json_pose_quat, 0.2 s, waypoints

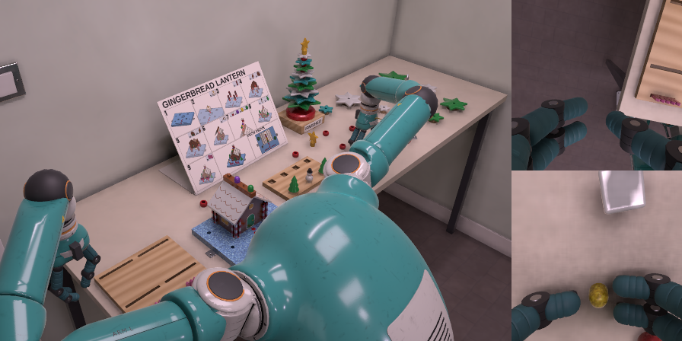R 281 -739 6, 1 0 -100, 17 99 0, 24, tips 0 -21 129, 12 20 131, -12 20 130. L 372 328 204, 1 -1 -100, 0 -100 1, 15, tips 0 16 145, 12 -16 147, -12 -16 147. Base. Camera -289 640 937, 49 -65 -58, -80 -60 0
{"right": {"position": [0.281, -0.739, 0.006], "rotation": [0.004, 0.084, 0.996, -0.002], "gripper": 0.024, "thumb": [0.000, -0.021, 0.129], "index": [0.012, 0.020, 0.131], "middle": [-0.012, 0.020, 0.130]}, "left": {"position": [0.372, 0.328, 0.204], "rotation": [0.003, 1.000, 0.000, 0.007], "gripper": 0.015, "thumb": [0.000, 0.016, 0.145], "index": [0.012, -0.016, 0.147], "middle": [-0.012, -0.016, 0.147]}, "base": [0.000, 0.000, 0.000]}

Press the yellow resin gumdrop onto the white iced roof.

{"right": {"position": [0.281, -0.739, 0.005], "gripper": 0.023}}
